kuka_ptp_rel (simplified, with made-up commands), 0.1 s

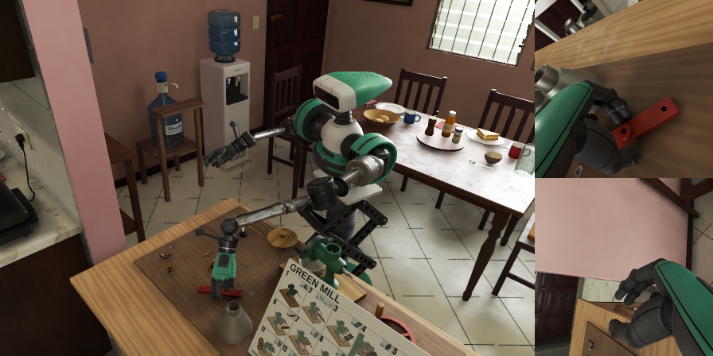R joints -15 57 12 130 26 -35 146, 524 -289 182, 74 67 -5, 56 -66 -50, 26, tips 15 26 125, 23 67 125, 6 68 125, -10 40 66, -22 39 59. L joints 95 21 -117 45 69 -66 93, 697 293 23, 1 0 -100, -55 -83 0, 39, tips 15 -20 124, 24 -74 125, 6 -74 125, -10 -40 66, -22 -39 60. Torso joints 248. Base. Camera 981 1163 1026, -39 -76 -52, -90 44 4

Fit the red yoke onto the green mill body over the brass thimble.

L: GRIP(33.3)
L: SET_thumb({thumb_x -0.2, thumb_y -5.2, thumb_z 0.0})
L: SET_index({index_x -0.1, index_y 5.3, index_z -0.1})
L: SET_middle({middle_x 0.0, middle_y 4.1, middle_z 0.0})
